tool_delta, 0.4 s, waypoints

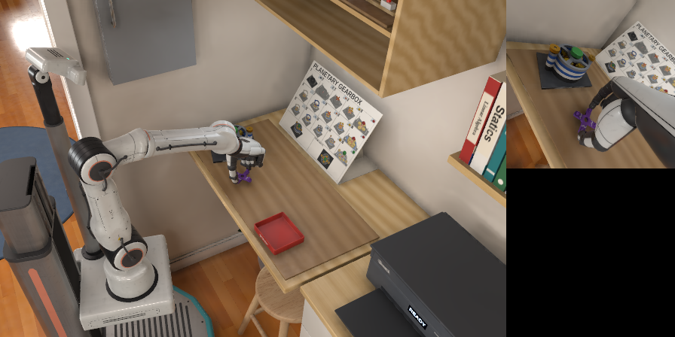R -29 1199 1323, 1 100 0, 56 0 83, 39, tips 21 25 177, 22 109 178, 9 62 91, -14 58 81, -31 59 73. Base. Camera 1245, 1 67 75, 100 -1 0

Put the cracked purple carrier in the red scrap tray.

R449469488500500530486t501509499i501491499m500502498r500502499l500500499 B500500500
